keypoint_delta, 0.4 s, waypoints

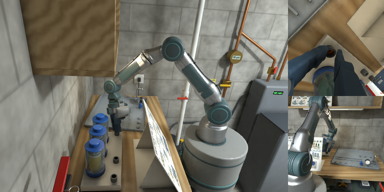R -102 651 917, 16 94 -30, 47 -34 -81, 23. Base. Camera 720, 3 42 91, 100 -7 0

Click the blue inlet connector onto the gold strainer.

R516473539499503514489504499 B500500500
